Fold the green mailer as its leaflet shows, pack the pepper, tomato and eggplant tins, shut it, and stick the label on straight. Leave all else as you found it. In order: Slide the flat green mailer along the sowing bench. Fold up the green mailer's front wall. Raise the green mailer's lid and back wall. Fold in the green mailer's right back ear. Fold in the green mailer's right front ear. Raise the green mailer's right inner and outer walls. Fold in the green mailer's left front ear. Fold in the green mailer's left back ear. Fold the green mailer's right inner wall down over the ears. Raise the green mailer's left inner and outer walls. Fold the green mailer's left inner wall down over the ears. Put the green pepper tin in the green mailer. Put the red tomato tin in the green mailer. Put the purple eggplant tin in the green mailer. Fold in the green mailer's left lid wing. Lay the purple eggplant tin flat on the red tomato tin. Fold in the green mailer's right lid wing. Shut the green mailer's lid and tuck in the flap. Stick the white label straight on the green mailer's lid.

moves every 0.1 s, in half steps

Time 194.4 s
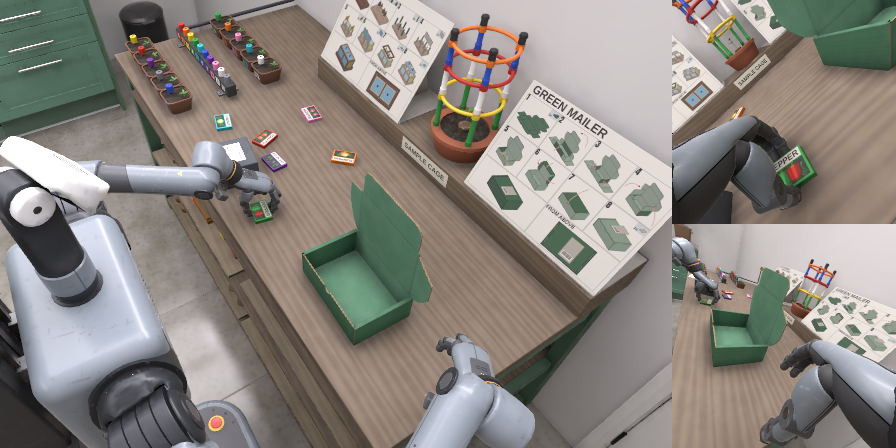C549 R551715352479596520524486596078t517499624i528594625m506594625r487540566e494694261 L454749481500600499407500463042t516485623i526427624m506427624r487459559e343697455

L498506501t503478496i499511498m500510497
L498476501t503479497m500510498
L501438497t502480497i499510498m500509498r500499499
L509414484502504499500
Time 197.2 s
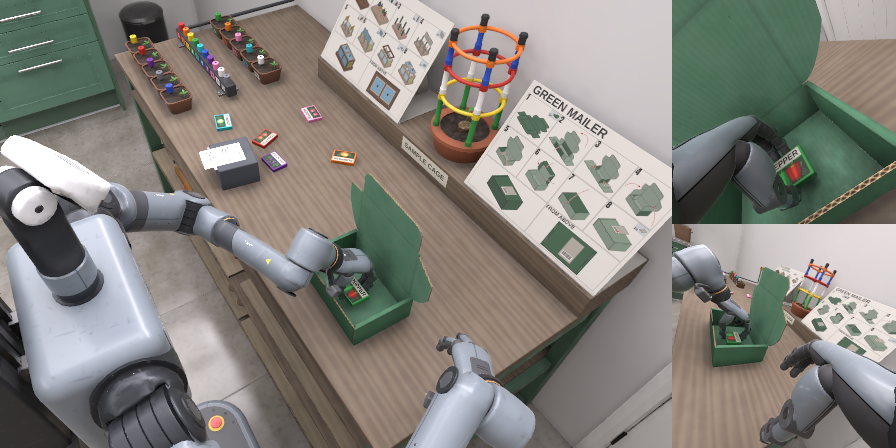C549 R551715352479596520524486596078t517499624i528594625m506594625r487540566e494694261 L514746417500600499415500448042t516486623i526426625m506426625r486457556e418718450

L499530503
hold
L498504501
hold
Lt502482497i499509498m500509497
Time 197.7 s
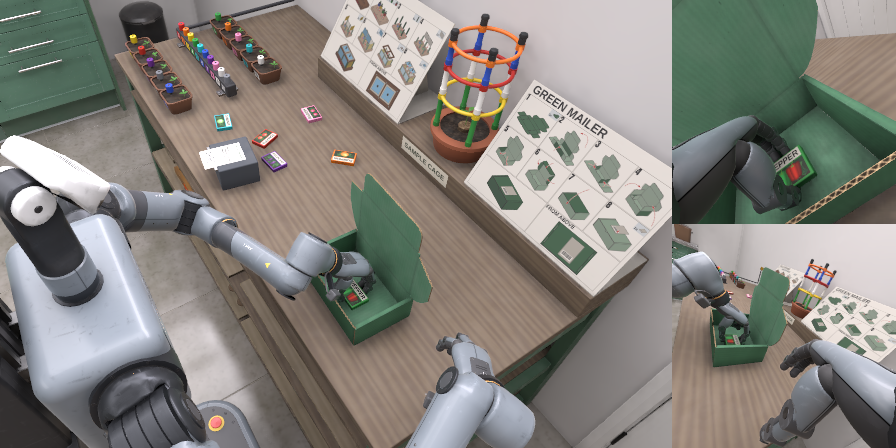C549 R551715352479596520524486596078t517499624i528594625m506594625r487540566e494694261 L514748417501600499415501448042t516486623i526426625m506426625r486457556e417719450

L500502500t501492499i500504499m500504499
L500496500t500501500i500499500m500499500
L498468501
L496432499t500501500i500498500m500498500
L490412497500502500500t500501500i500498500m500498500
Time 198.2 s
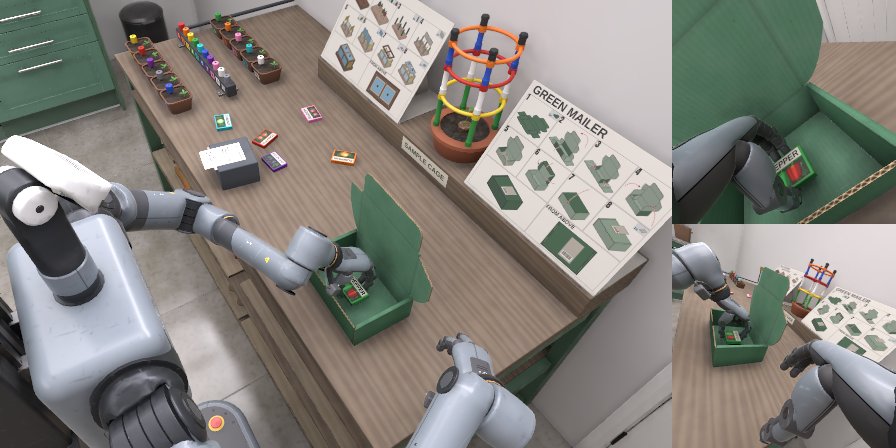C549 R551715352479596520524486596078t517499624i528594625m506594625r487540566e494694261 L514741417501600499415500448047t516488623i526425625m506425625r486457556e418717451

L482414496500504500500t500504500i500495500m500495500r500500501
L453434499500508500500t501508500i501489500m500489500r500501505e488486521
L421460504501514502500t501512500i501485500m500485500r500503506
L407478523501522502500t501515500i501484500m500483500r500502507
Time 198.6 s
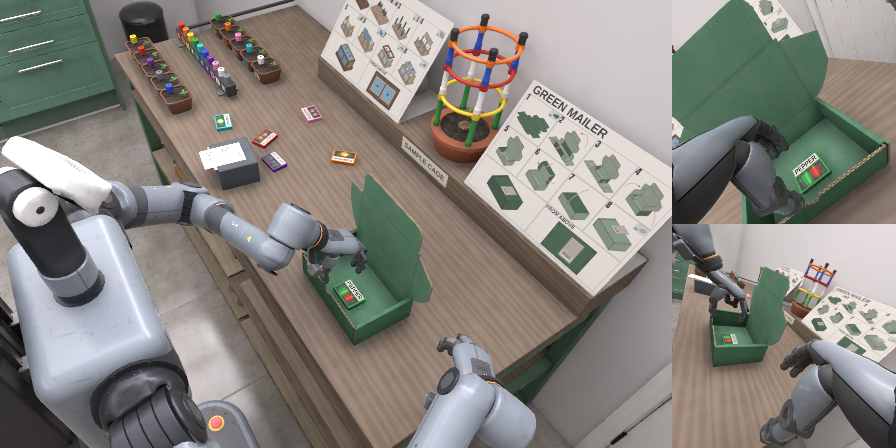C549 R552715352479596520524486596078t517499624i528594625m506594625r487540566e494694261 L504727416501600499411500453066t516496624i527413625m506413625r487459560e415715455

L410488547500528500500t501514500i502484500m500484500r500501505
L421494567498532501500r500500504
L430496579498534501500
L438492584500530500500t500501500
